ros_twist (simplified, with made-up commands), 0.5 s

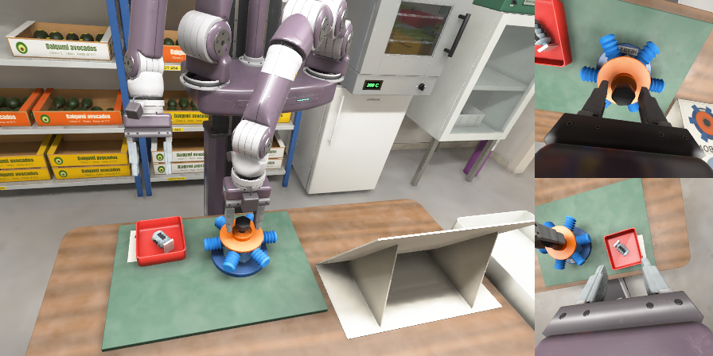R 252 -368 207, 40 -8 -91, -22 -98 -1, 60. L 397 -200 119, 0 -1 -100, 19 98 -1, 54. Base. Camera 876 -432 656, -69 40 -60, 42 90 12

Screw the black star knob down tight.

right_twist: {linear: {x: 0.000, y: 0.000, z: 0.000}, angular: {x: 0.00, y: 0.00, z: 0.00}}
right_gripper: {position: 0.060}
left_twist: {linear: {x: -0.002, y: -0.001, z: 0.000}, angular: {x: 0.00, y: 0.01, z: 2.25}}
left_gripper: {position: 0.054}
cmd_vel: {linear: {x: 0.000, y: 0.000}, angular: {z: 0.000}}
